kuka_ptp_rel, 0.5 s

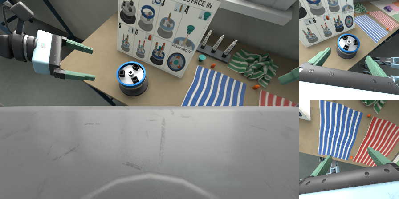R joints 39 98 18 132 115 -105 46, 312 -389 1054, 0 0 -100, 0 -100 0, 110. L joints 117 81 -87 130 119 -46 -37, 417 204 988, 20 -76 -62, -97 -26 0, 108. Torso joints 383. Base. Head 0 69. Camera 179 1 1259, 36 0 -93, 0 -100 0

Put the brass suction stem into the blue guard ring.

R: PTP_REL {A1 -0.16, A2 0.10, A3 -0.03, A4 -0.03, A5 -0.05, A6 0.16, A7 -0.06}
L: PTP_REL {A1 0.92, A2 -5.99, A3 -1.02, A4 -1.49, A5 0.41, A6 -0.17, A7 -0.52}
SET_base({forward 15.8, left -5.4, turn_left 4.99})
